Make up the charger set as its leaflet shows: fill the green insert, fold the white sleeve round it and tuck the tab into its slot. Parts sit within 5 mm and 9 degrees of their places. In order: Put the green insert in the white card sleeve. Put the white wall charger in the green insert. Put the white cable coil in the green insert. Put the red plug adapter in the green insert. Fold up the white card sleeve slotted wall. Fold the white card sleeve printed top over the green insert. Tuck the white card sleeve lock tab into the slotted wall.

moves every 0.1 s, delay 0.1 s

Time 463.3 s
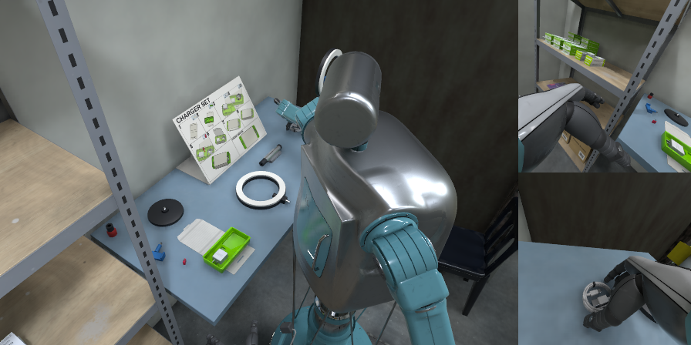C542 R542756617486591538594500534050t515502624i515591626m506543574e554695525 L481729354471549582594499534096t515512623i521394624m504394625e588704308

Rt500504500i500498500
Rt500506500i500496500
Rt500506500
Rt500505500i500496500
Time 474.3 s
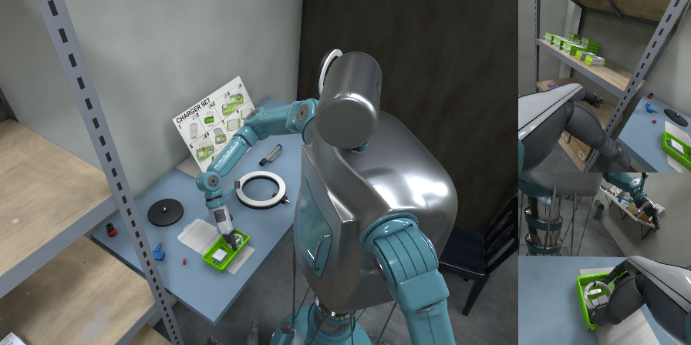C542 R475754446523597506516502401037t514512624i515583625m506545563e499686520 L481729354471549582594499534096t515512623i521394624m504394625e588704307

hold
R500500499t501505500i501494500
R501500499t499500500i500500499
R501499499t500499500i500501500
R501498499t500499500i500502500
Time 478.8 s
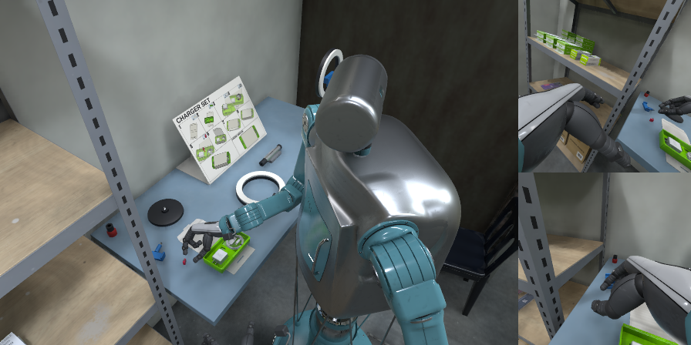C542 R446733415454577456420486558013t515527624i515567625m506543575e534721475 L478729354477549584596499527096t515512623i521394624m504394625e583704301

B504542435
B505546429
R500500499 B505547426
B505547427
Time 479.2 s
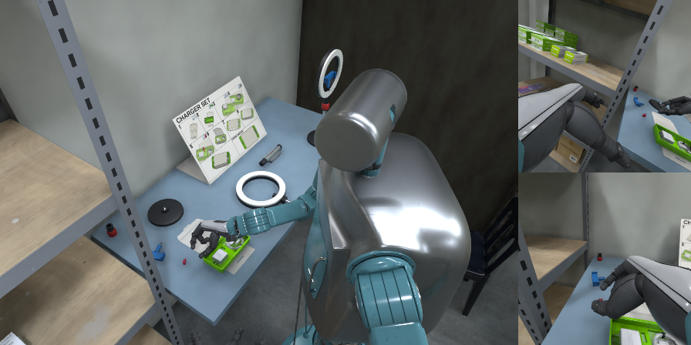C542 R451732420446577466433486573013t515527624i515567625m506543575e549721461 L469729353495549587600499507096t515512623i521394624m504394625e564704282

B504544430
B504541436
B503535444
B502529455
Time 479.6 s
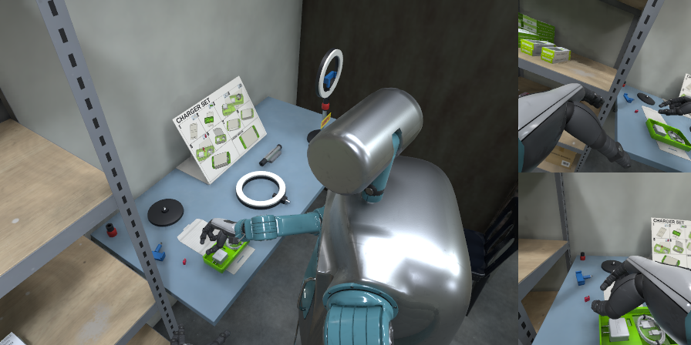C542 R457732423440577478450486585013t515527624i515567625m506543575e561721443 L461729355513549586599499486096t515512623i521394624m504394625e538704265

B501521468
B501512481
hold
hold
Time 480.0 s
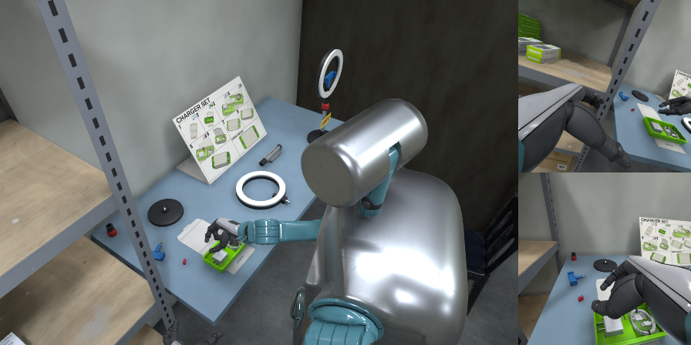C542 R459732424439577483457486589013t515527624i515567625m506543575e566721434 L457729355520549585597499478096t515512623i521394624m504394625e523704258

hold
hold
hold
hold
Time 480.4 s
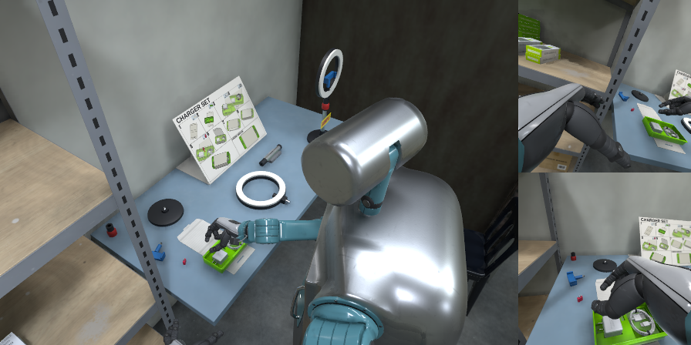C542 R459732425439577483457486589013t515527624i515567625m506543575e566721434 L458729356520549585598499478096t515512623i521394624m504394625e523704259

hold
R493504498503508502500e488500495
R484509495506516504500e474500489
R476512491508523505500e459497483
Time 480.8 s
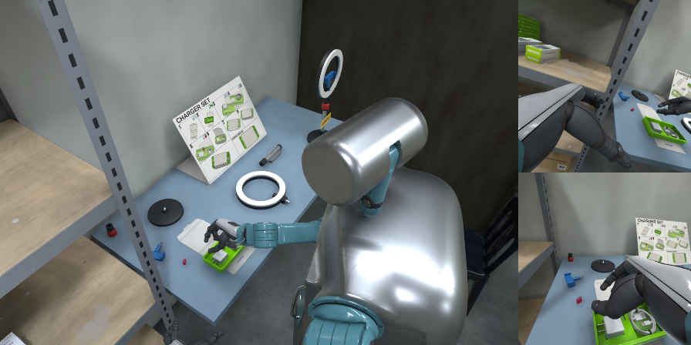C542 R457734425436576490465483592013t515527624i515567625m506543575e564721433 L458729356520549585598499478096t515512623i521394624m504394625e523704259

R473514491510526506500e451494474
R472520493510525506500e450490469
R474526495508520505500e452485473
R481529499505512503500e462485488
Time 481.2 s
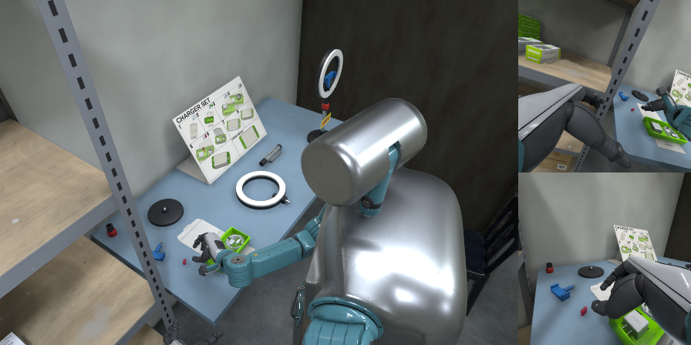C542 R446741423432570523500469595013t515527624i515567625m506543575e545719423 L458729356520549585598499478096t515512623i521394624m504394625e523704259

R489528503e475489500
R495519504500501500500e488495504
Re496498503
hold
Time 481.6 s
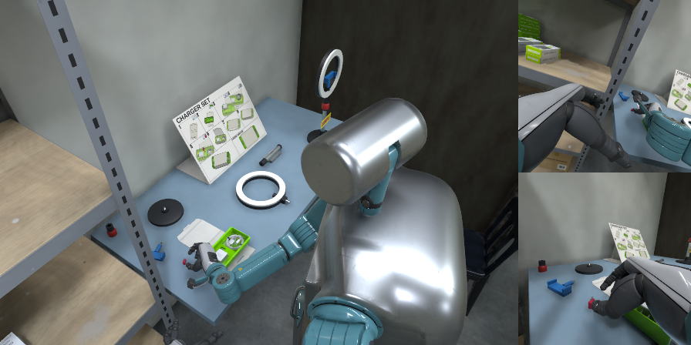C542 R441750424432567530508465593013t515527624i515567625m506543575e534714420 L458729356520549585598499478096t515512623i521394624m504394625e523704259

hold
R496506502e494496501
R491511504e486492502
R488512505e483490502
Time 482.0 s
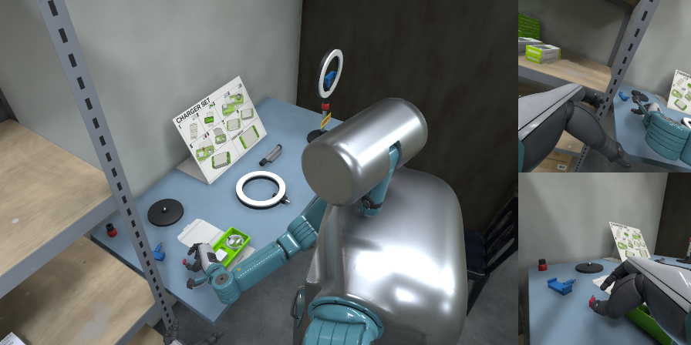C542 R440751424432567530508465594013t515527624i515567625m506543575e532713421 L458729356520549585598499478096t515512623i521394624m504394625e523704258

R489511505e484491501
R493506503
R497502501
hold
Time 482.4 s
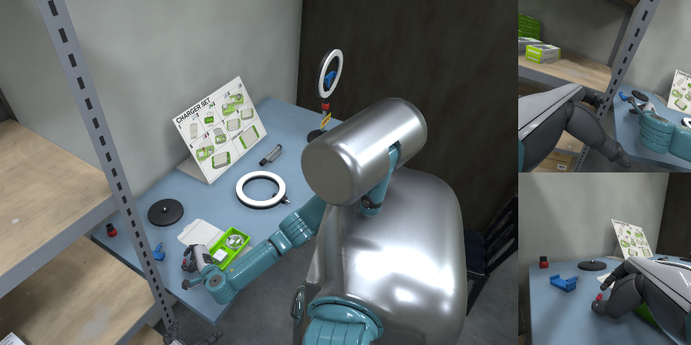C542 R436755426432567530508465594013t515527624i515567625m506543575e526710421 L458729356520549585598499478096t515512623i521394624m504394625e523704259

hold
Rt500502500i500499500
Rt500504500i500496500
hold
Rt500504500i500496500
Rt500503500i500496500
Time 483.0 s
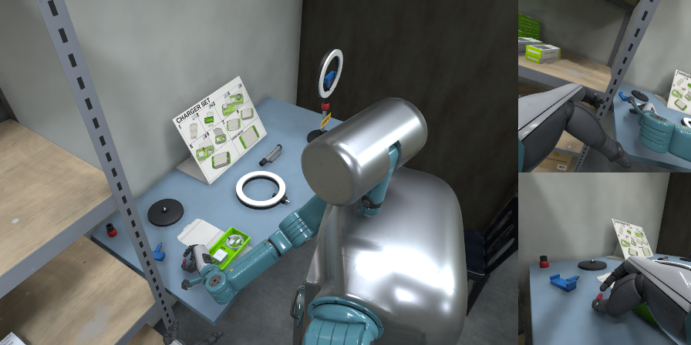C542 R436755426433567530507466594009t515530624i516564625m506543575e526710421 L458729356520549585598499478096t515512623i521394624m504394625e523704259

Rt500503500i500496500
Rt500503500i500496500
Rt499503500i500496500
Rt500501500i500499500
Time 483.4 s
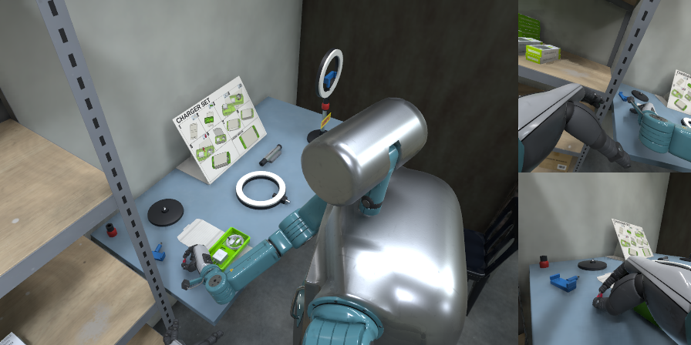C542 R436755426433567530507466594004t515533624i516560625m506543575e526710421 L458729356520549585598499478096t515512623i521394624m504394625e523704259

Rt500504498i501495498m500500498
Rt500507498i501493497m500500497
Rm500500497
Rt501508498i501493498m500500497
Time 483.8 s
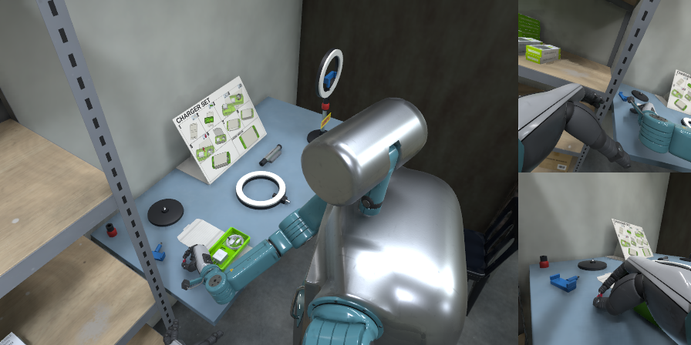C542 R436755426433567530507466594002t515534624i516559625m506544573e526710421 L458729356520549585598499478096t515512623i521394624m504394625e523704259

Rm500500497
Rm500500497
R500498500i501492498m500500497
R500486500m500500497e499499511
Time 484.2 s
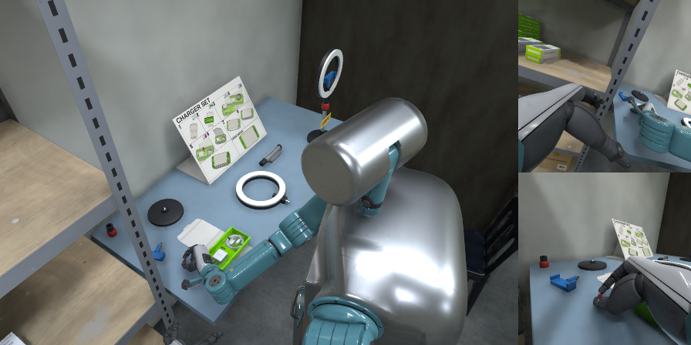C542 R436755426433567530507466594002t515534624i516559625m506544569e526710421 L458729356520549585598499478096t515512623i521394624m504394625e523704259

R502474501500499500500m500500497
R509471506500491500500
R519474511500482500500m500500497
R528483516500475500500
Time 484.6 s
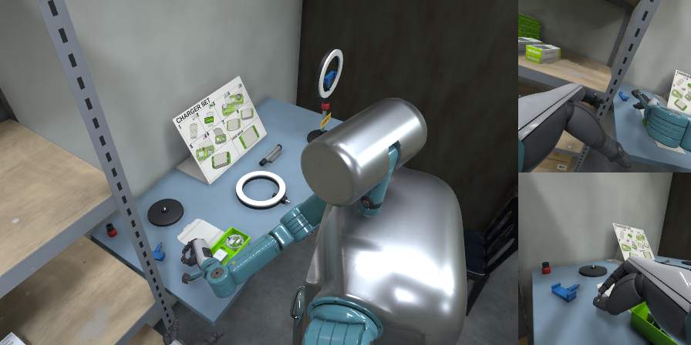C542 R438746426431568526503466594002t515534624i516558625m507544566e529711430 L458729356520549585598499478096t515512623i521394624m504394625e523704258

R532491518500469501500
R534496518500466501500t501508497m500501498
R535497518500465500500e549468573
R535498518500465500500e544458566
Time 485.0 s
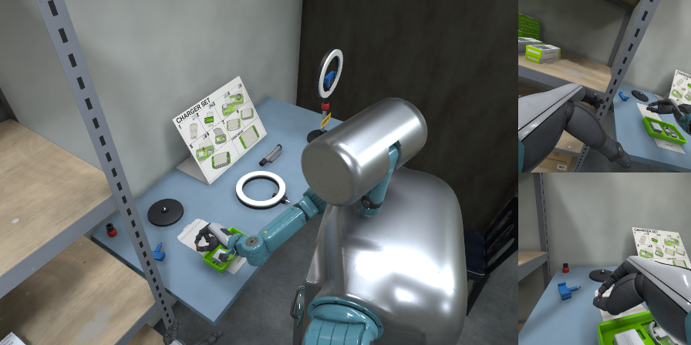C542 R450741432426567496464466587002t515534624i516558625m507544564e550710458 L458729356520549585598499478096t515512623i521394624m504394625e523704258

R533499518500466501500e540453555
R528506515500471500500
R522516511500478500500
R513524506499487499500
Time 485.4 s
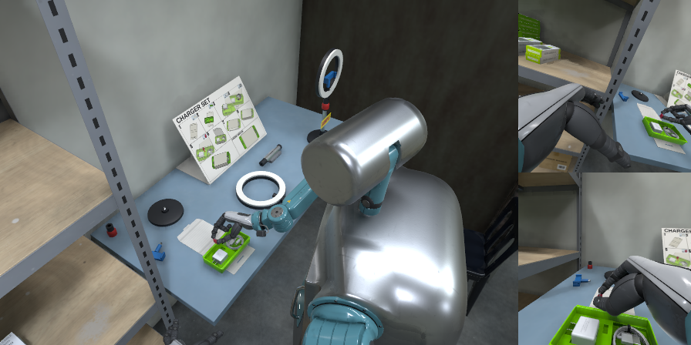C542 R464741438435567464429465561002t515534624i516558625m507545563e566693481 L458729356520549585598499478096t515512623i521394624m504394625e523704258

R506527503
R501519501
hold
hold
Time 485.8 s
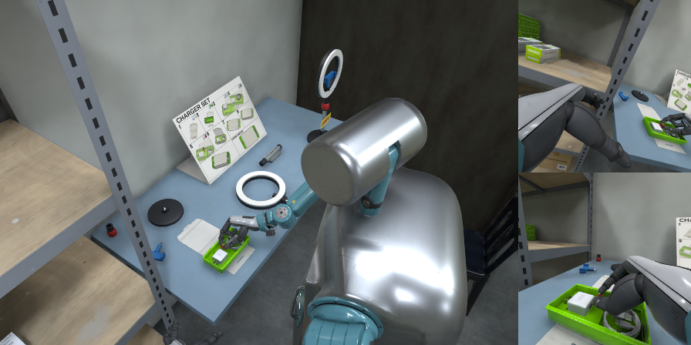C542 R468751439441568456422466553002t515534624i516558625m507545563e569694480 L458729356520549585598499478096t515512623i521394624m504394625e523704258

hold
R499501501499501500500
R499501502498503499500
R499501502498503499500
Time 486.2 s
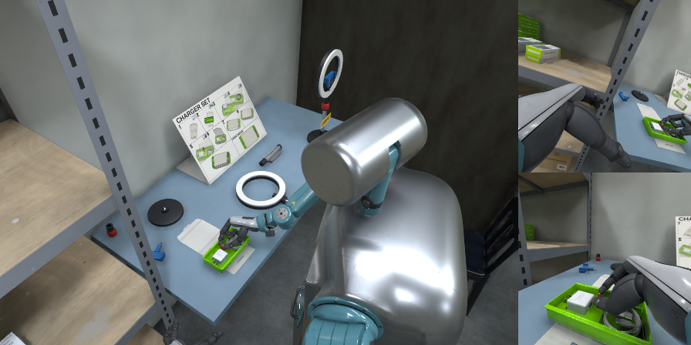C542 R467751439440567456423467554002t515534624i516558625m507545563e569694480 L458729356520549585598499478096t515512623i521394624m504394625e523704259

R499501502498503500500
R500501501498502500500
hold
R500500500
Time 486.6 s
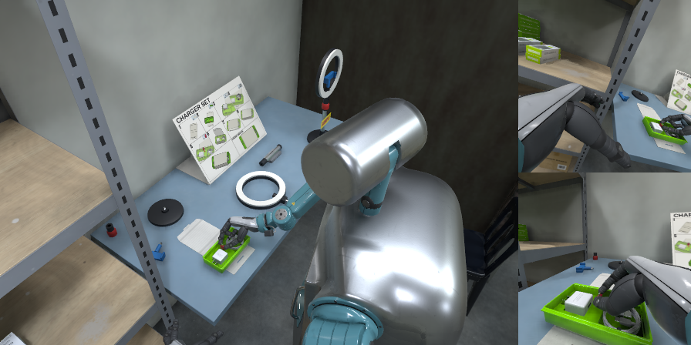C542 R467752440439566457425469558002t515534624i516558625m507545563e570695479 L458729356520549585598499478096t515512623i521394624m504394625e523704259

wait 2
R500501500
R500503500
R500503500
R500504500501500499500
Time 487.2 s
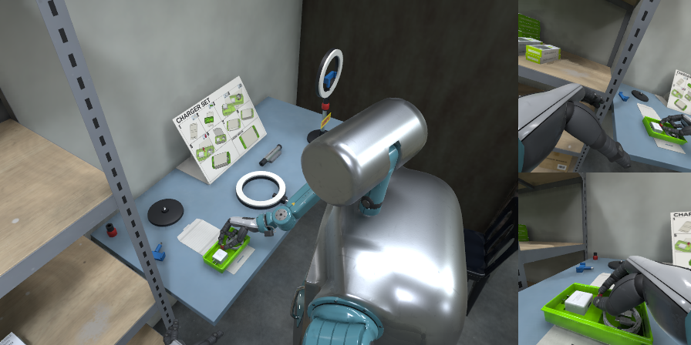C542 R467752440439566456425469558002t516535623i516558625m507545563e570695479 L458729356520549585598499478096t515512623i521394624m504394625e523704259

R500504500
R500504500500500499500
hold
hold
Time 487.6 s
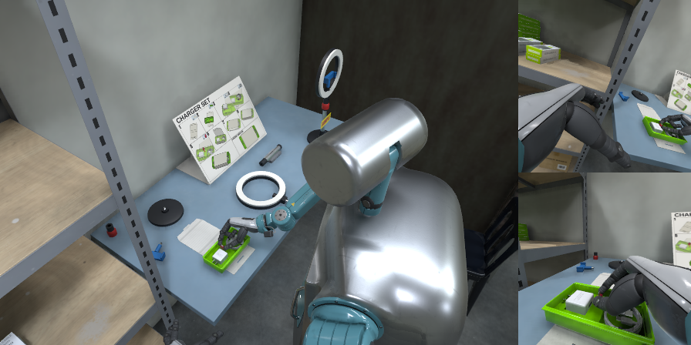C542 R467752440439567457424469558002t516535623i516558625m507545563e569695479 L458729356520549585598499478096t515512623i521394624m504394625e523704259

R501502501
R501501501
R501500501
R501499501
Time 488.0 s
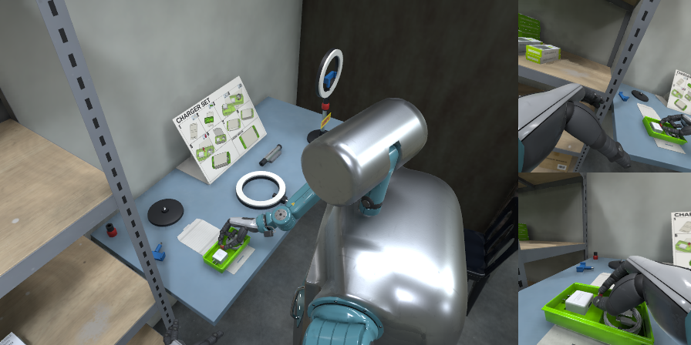C542 R467752440439567457424469558002t516535623i516558625m507545563e569695479 L458729356520549585598499478096t515512623i521394624m504394625e523704259

R500499500
hold
R499500499
hold
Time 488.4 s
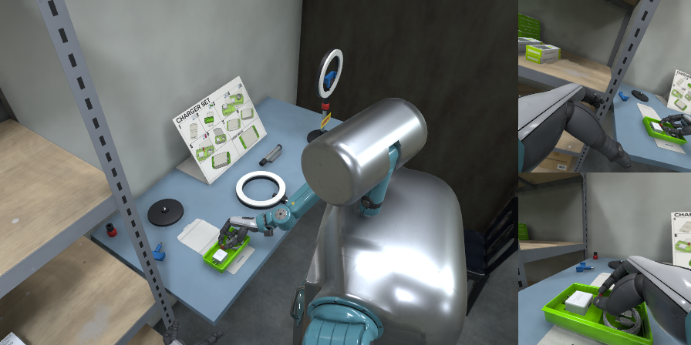C542 R467752440440567457424469558002t516535623i516558625m507545563e569695479 L458729356520549585598499478096t515512623i521394624m504394625e523704259

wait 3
R500501500
R500502500
R500502500
R500502500
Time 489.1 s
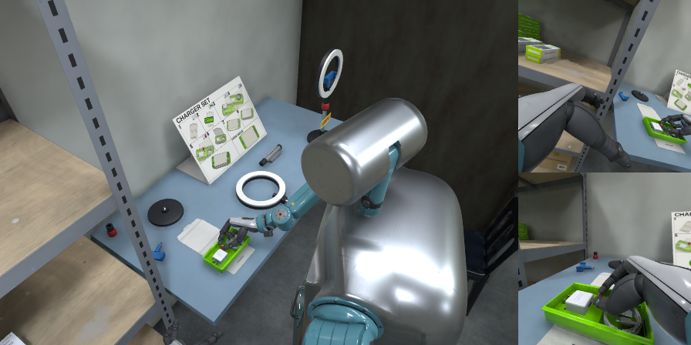C542 R467752440440567457424469558002t516535623i516558625m507545563e569695479 L458729356520549585598499478096t515512623i521394624m504394625e523704259

R500502500
hold
hold
hold
Rt501504499i501496498
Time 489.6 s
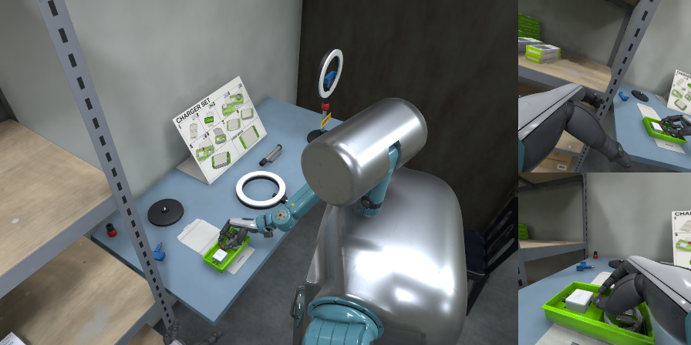C542 R467753440440567457424469558002t516535623i516558625m507545563e569696479 L458729356520549585598499478096t515512623i521394624m504394625e523704259

Rt499500500i500499500
Rt500499500i500501500
Rt500499500i500502500
R500501500t500498500i499502500
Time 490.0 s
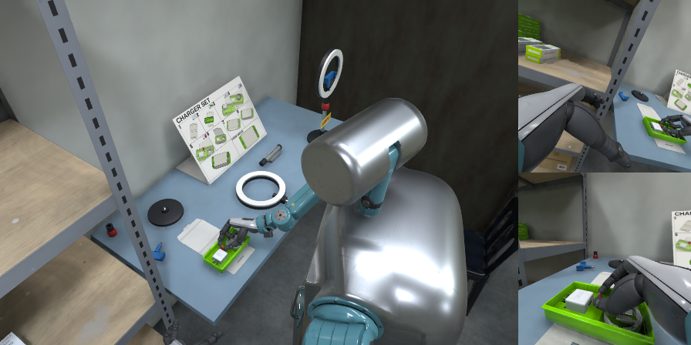C542 R467753440440567457424469558004t515533624i516560626m507545563e569696479 L458729356520549585598499478096t515512623i521394624m504394625e523704259

Rt500498500
Ri500501500
Rt500497500
hold
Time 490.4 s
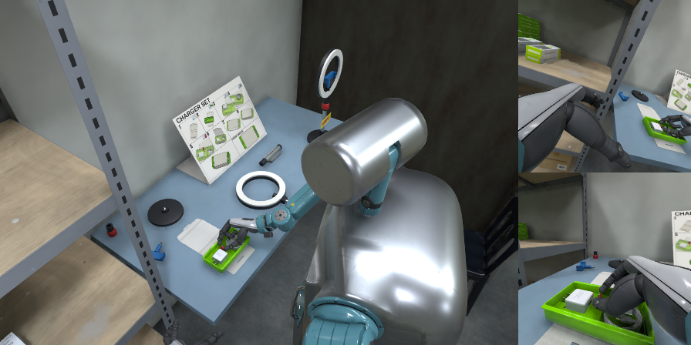C542 R467753440440567457424469558006t516533623i516561625m507545563e569696479 L458729356520549585598499478096t515512623i521394624m504394625e523704259

hold
R500500501t499497500
hold
R500496501
R500488501t499498501e498492507
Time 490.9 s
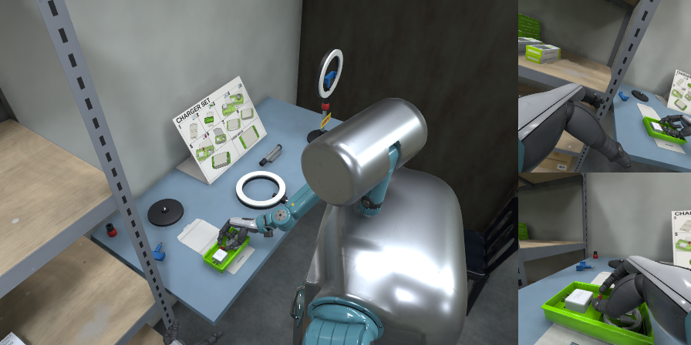C542 R467753440440567457424469558008t516530623i516561625m507545563e569696479 L458729356520549585598499478096t515512623i521394624m504394625e523704259

R499479500t499501501e498487511
R499472500t500502501i500502500m500499505e500484512
R500476500t500501500i499502500m500499504
R500487500m500499508
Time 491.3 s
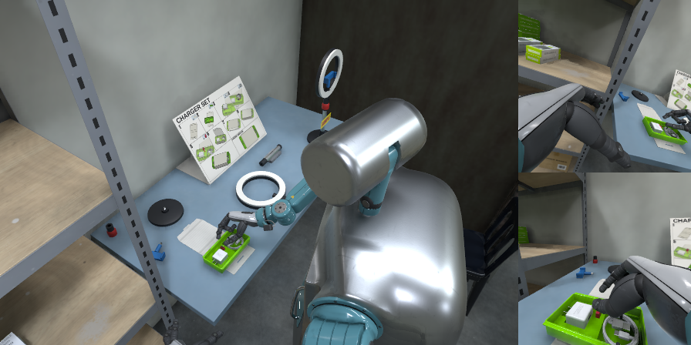C542 R467744440440567457424469558008t515530624i516562625m507544565e569691482 L458729356520549585598499478096t515512623i521394624m504394625e523704258

Rm500500505
R500500500m500500503
Rm500500502
Rm499500502 Lm500501500
Li498500500m500515500
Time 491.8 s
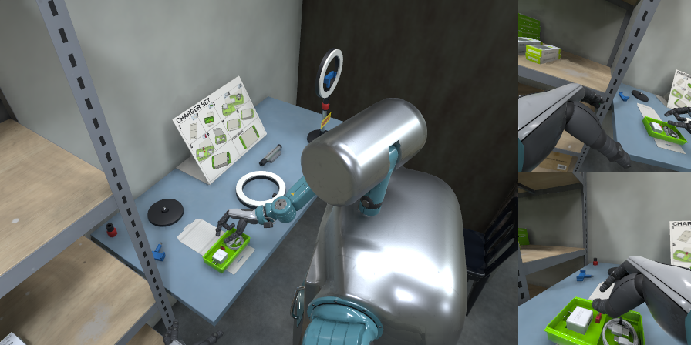C542 R467742440440567457424469558009t515530624i515563625m507544571e569689484 L458729356520549585598499478096t515512623i521394624m504394625e523704258

Rt500500501m500500502 Li496500500m500547485
Rm500500502 Li495500500m501555465
Lm502542453
Li498500500m502518464
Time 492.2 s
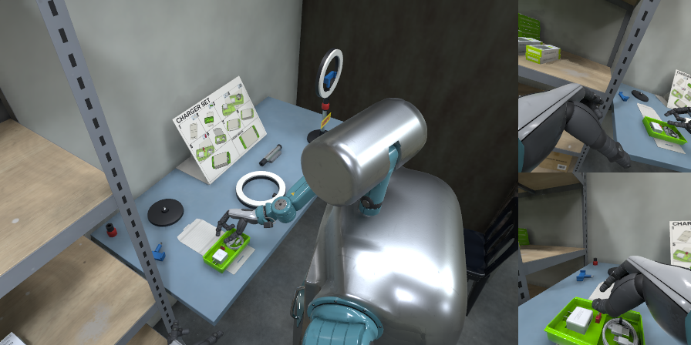C542 R467742440440567457424469558009t515530625i515563625m506543573e569689484 L458729356520549585598499478081t515512623i518394624m504439611e523704258

hold
hold
hold
Rt500498500i500502501
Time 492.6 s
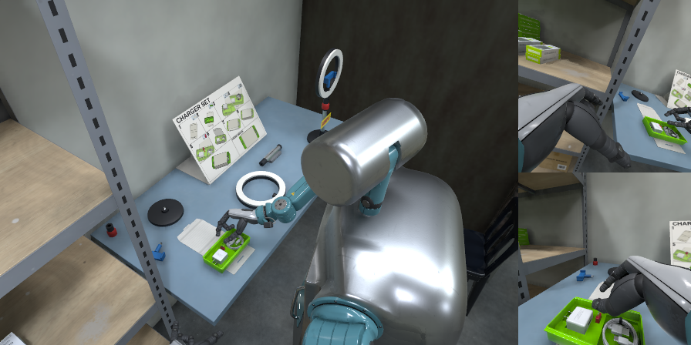C542 R467742440440567457424469558009t515530625i515563625m506543574e569689484 L458729356520549585598499478072t515512623i516394624m506457575e523704259

Rt500490501i499513502
Rt500475502i499527502
Rt500466499i499535498
Rt500469497i501529496
Rt500480496
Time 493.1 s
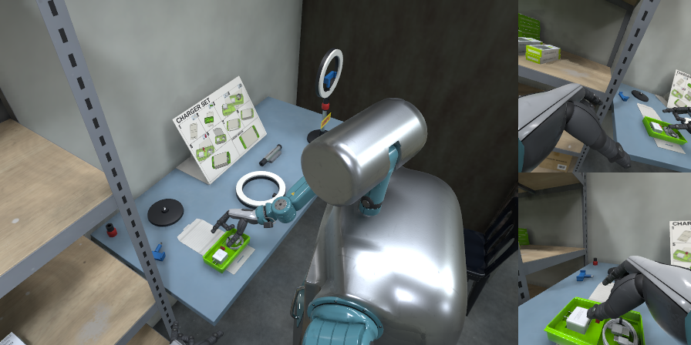C542 R467742440440567457424469558044t515508627i514590628m506543574e569689484 L458729356520549585598499478072t515512623i516394624m506457575e523704259

hold
hold
hold
hold
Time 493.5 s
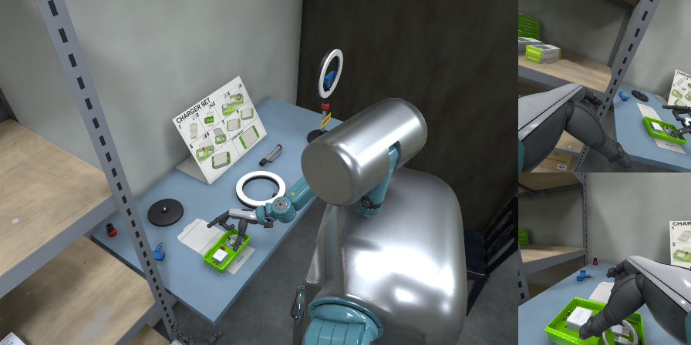C542 R467742440440567457424469558072t515488623i515606624m506543574e569689484 L458729356520549585598499478072t515512623i516394624m506457575e523704259

hold
Rt500510502i500491502 Lt500497501i500503501
Rt500515502i500485502 Lt500491501i500509501
Rt500516498i500484497 Lt500489501i500511501
Rt500512493i500488493 Lt500488500i500512500
Rt501508499i500494501 Lt500489500i500512500
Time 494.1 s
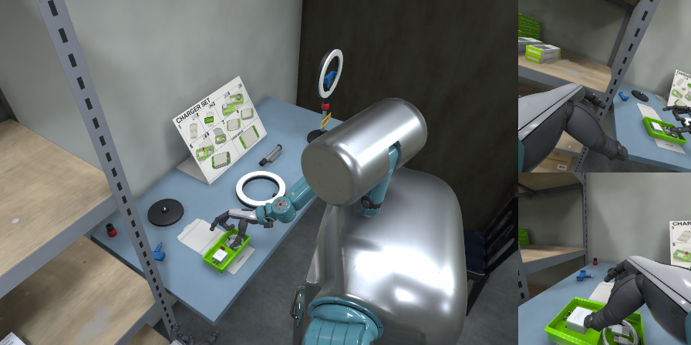C542 R467742440440567457424469558047t515504623i515588624m506543574e569689484 L458729356520549585598499478057t515502624i516405625m506457575e523704258

Rt500498502i500502501 Lt500488500i500513500
Rt500499499i500499497 Lt500486500i500513500
Rt500506498i500495499 Lt500487500i500513500
Rt501518499i501483498m500500497 Lt500489500i500512500
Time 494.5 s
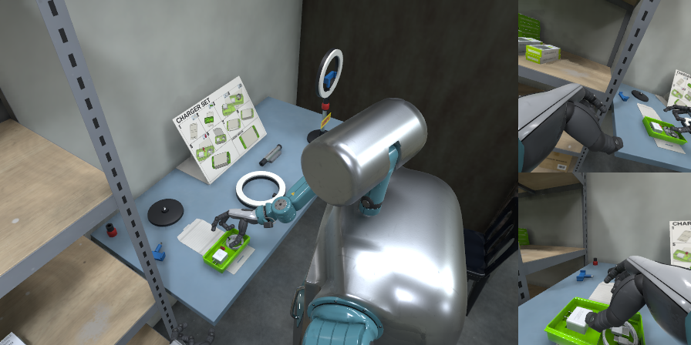C542 R467742440440567457424469558043t515507622i515585621m506543574e569689484 L458729356520549585598499478034t515487624i516421625m506457575e523704259

Rt500499498i500501497m500500501 Lt500491500i500511500
Rt500499498i500502499m500500501 Lt500492500i500511500
Rt500505498i500497500m500500499 Lt500491500i500507500
Rt500496497i500504499m500500501 Lt500490500
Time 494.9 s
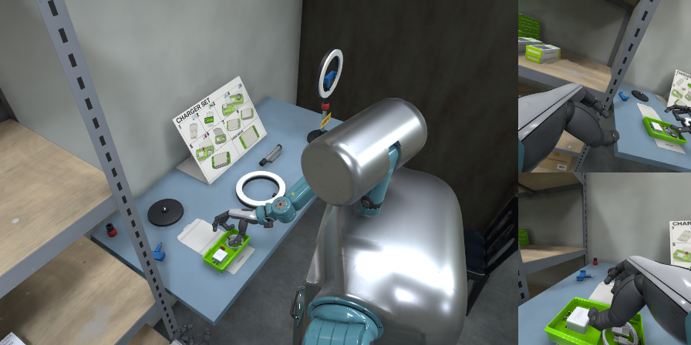C542 R467742440440567457424469558035t515512620i515582620m506543574e569689484 L458729356520549585598499478015t515476624i516435625m506457575e523704259

Rt500501499i500498498m500500499 Lt500499499i500502499
Rt501505499i501494498m500500497 Lt500491497i501512497m500500498
Rt498495500i499505499m500500499 Lt500498500i500502500m500500499
Rt499493498m500500502 Lt500494499i500503499
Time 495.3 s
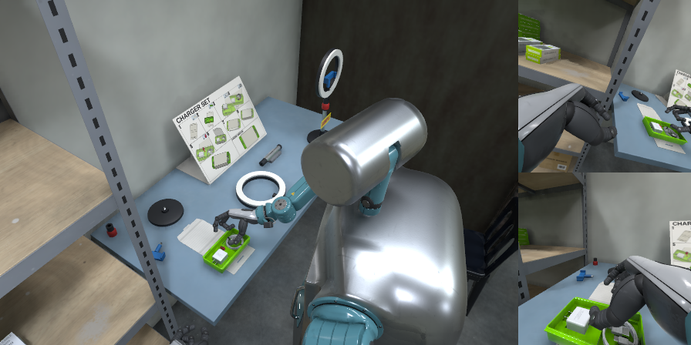C542 R467742440440567457424469558028t516517619i516576619m506544572e569689484 L458729356520549585598499478003t515468623i516443624m506457574e523704259

Ri499508499 Lt500505502i499495502m500500501
Lt500502501i499497501
Lt501492498i501507498m500500499
Lt500498500i500499500m499500500
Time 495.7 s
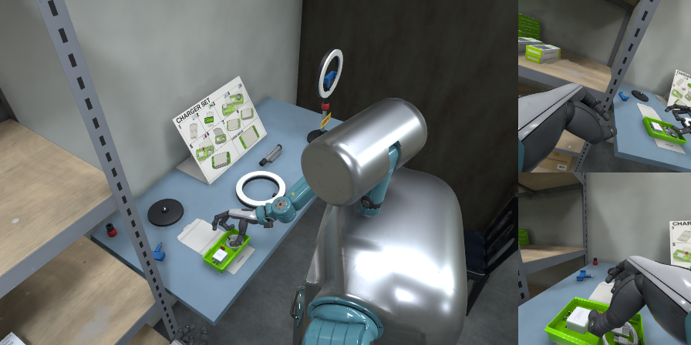C542 R467742440440567457424469558041t515509617i515585618m506543574e569689484 L458729356520549585598499478006t515469624i516440625m506457574e523704259

Lm500500501
Lm500500501
hold
R502500499502500499500
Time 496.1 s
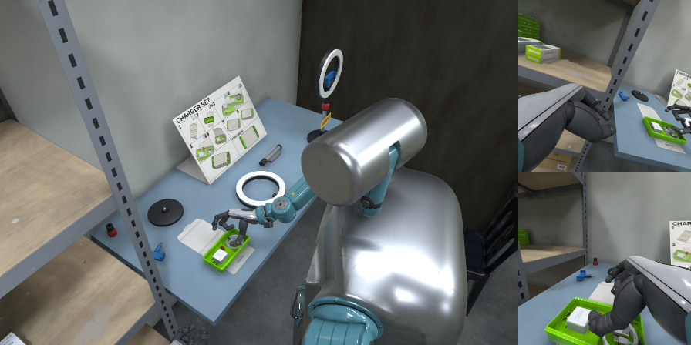C542 R467742440440567457424469558041t515508617i515585618m506543574e569689484 L458729356520549585598499478004t515467624i516440625m506456575e523704259

R510499496506502495500
R519499492511503491500
R527500488515504487500
R531501487517504485500
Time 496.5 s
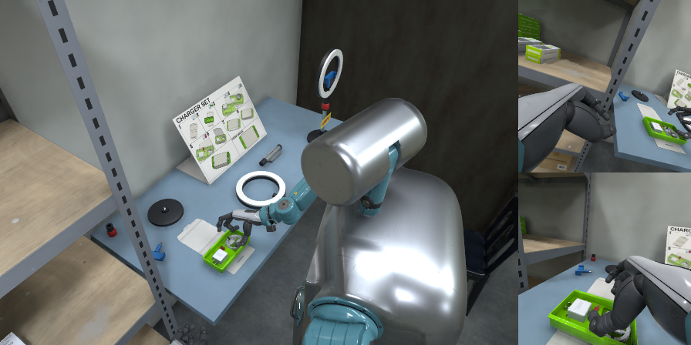C542 R473742438445576467423470557041t515508617i515585618m506543574e569688485 L458729356520549585598499478004t515467624i516439625m506456575e523704259

R529501489516504486500e493502498
R522501491512503489500
R511500495507501494500
hold
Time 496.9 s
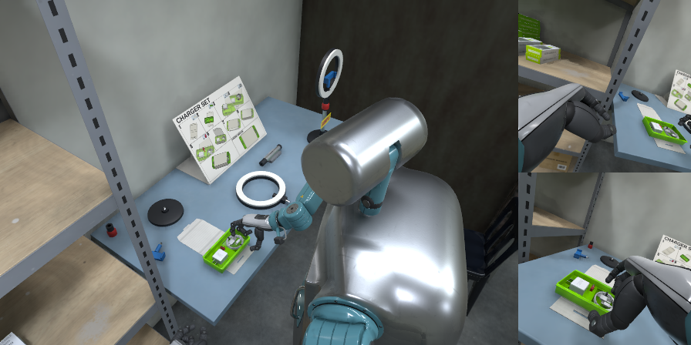C542 R484743435458590486421472555041t515508617i515585618m506543574e567688484 L458729356520549585598499478004t515467624i516439625m506456575e523704259

hold
hold
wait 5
L500501506500501500500
L501503525499503501500
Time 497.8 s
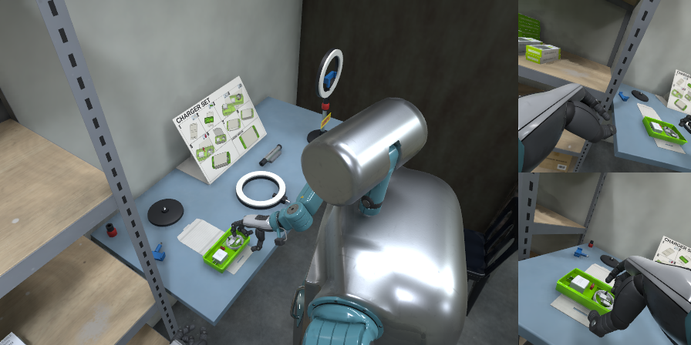C542 R484743435459590487421472554041t515508617i515585618m506543574e567689484 L458729356520549585597499478004t515467624i516439625m506456575e523704259

L502505543498506501500
L502506554498508501500
L502507558497508501500
L503507559497508502500
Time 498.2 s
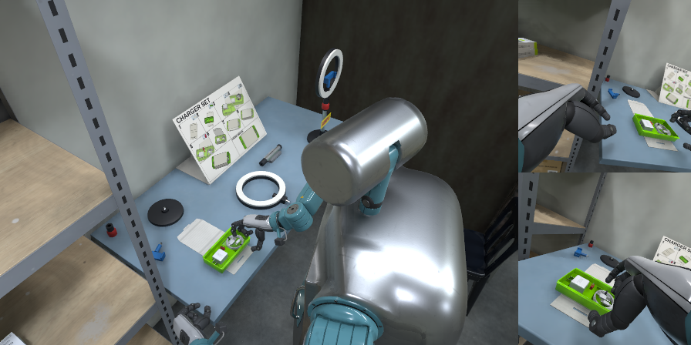C542 R484743435459590487421472554041t515508617i515585618m506543574e567689484 L459731374527551582595499469004t515467624i516439625m506456575e518712271

L503506559497508502500
L503506559497508502500
L503507559497508501500
L503507559498508501500e476499546
